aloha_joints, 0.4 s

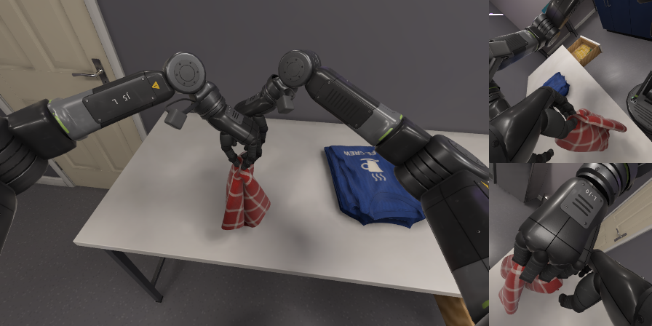R joints 77 24 -62 78 89 -76 -27, 532 -33 1108, 0 0 -100, 24 97 0, 49, tips 14 15 124, 21 79 126, 4 79 125, -12 79 121, -28 81 109. L joints 89 24 -81 86 -67 70 137, 444 -14 1118, 0 0 -100, 21 98 0, 1, tips 15 -40 123, 20 -56 125, 4 -57 125, -12 -52 122, -27 -54 109. Torso joints 391. Base. Head -3 45. Camera 75 -4 1485, 71 -4 -71, -5 -100 0
[1.554, 0.422, -1.412, 1.501, -1.172, 1.227, 2.388, 0.01, 0.015, -0.040, 0.123, 0.020, -0.056, 0.125, 0.004, -0.057, 0.125, -0.012, -0.052, 0.122, -0.027, -0.054, 0.109, 1.345, 0.418, -1.084, 1.360, 1.560, -1.320, -0.473, 0.51, 0.014, 0.015, 0.124, 0.021, 0.079, 0.126, 0.004, 0.079, 0.125, -0.012, 0.079, 0.121, -0.028, 0.081, 0.109, 0.391, 0.000, 0.000, 0.000, -0.051, 0.780]

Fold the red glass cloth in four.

[1.554, 0.423, -1.412, 1.501, -1.172, 1.227, 2.388, 0.00, 0.016, -0.054, 0.118, 0.020, -0.048, 0.122, 0.004, -0.052, 0.123, -0.012, -0.052, 0.122, -0.027, -0.054, 0.109, 1.358, 0.416, -1.078, 1.348, 1.568, -1.333, -0.478, 0.55, 0.015, 0.012, 0.124, 0.021, 0.080, 0.126, 0.004, 0.081, 0.125, -0.012, 0.081, 0.121, -0.028, 0.083, 0.109, 0.391, 0.000, 0.000, 0.000, -0.051, 0.781]
